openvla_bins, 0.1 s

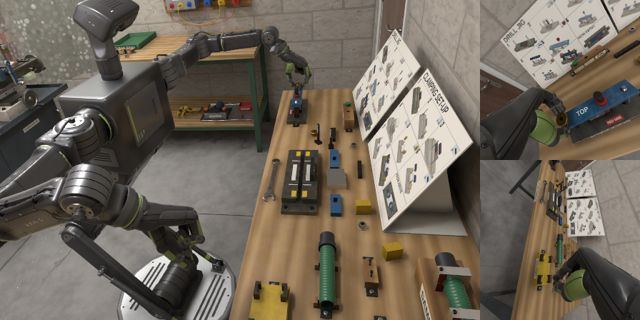R -91 178 671, 37 90 22, 69 -43 59, 0, tips 14 37 123, 19 48 125, 6 44 68, -10 41 60, -22 40 55. L 240 -317 1543, 10 84 54, -99 2 15, 26, tips 16 -26 124, 24 -68 125, 6 -68 125, -10 -41 58, -22 -40 52. Base. Camera 703, -12 -83 -54

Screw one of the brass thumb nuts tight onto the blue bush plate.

128 128 128 128 128 128 0 128 128 128 128 128 128 128 128 128 128 128 128 128 128 128 128 128 128 124 100 109 66 128 128 128 128 128 128 128 128 128 128 128 128 128 128 128 128 128 128
